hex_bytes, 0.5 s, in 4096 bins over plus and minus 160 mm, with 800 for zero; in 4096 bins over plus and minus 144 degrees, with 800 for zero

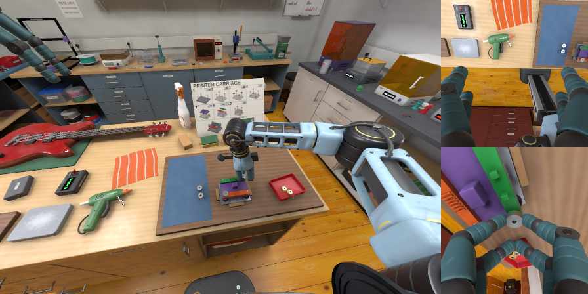R 108 496 332, 29 96 -5, 18 0 98, 15, tips 18 -16 130, 19 15 131, -19 6 127, -19 -6 127. L -372 97 282, 0 100 0, 98 0 17, 112, tips 19 66 131, 19 -66 131, -19 -66 131, -19 66 131. Base. Head -10 45. Camera 1448, 0 71 70, 100 0 0

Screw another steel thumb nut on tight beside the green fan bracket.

86574D7E48FB7FDB3BFFC8008008008007F47F4800800800800800800800800800800800800000800800800800800800800800800800800800800800800800800
